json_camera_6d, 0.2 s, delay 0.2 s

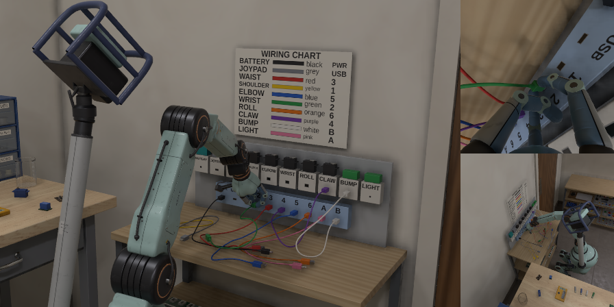R 82 173 1876, 30 70 65, 44 -71 56, 20, tips 0 28 100, 13 1 141, -13 0 141. Base. Camera 652, 1 -98 -22
{"arm": {"position": [0.082, 0.173, 1.876], "rotation": [-0.848, -0.121, 0.516, 0.439, -0.705, 0.556], "gripper": 0.020, "thumb": [0.000, 0.028, 0.100], "index": [0.013, 0.001, 0.141], "middle": [-0.013, 0.000, 0.141]}, "base": [0.000, 0.000, 0.000]}

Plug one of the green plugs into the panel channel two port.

{"arm": {"position": [0.083, 0.173, 1.878], "rotation": [-0.848, -0.121, 0.516, 0.439, -0.706, 0.556], "gripper": 0.035, "thumb": [0.000, 0.028, 0.100], "index": [0.024, 0.010, 0.140], "middle": [-0.023, 0.010, 0.140]}, "base": [0.000, 0.000, 0.000]}
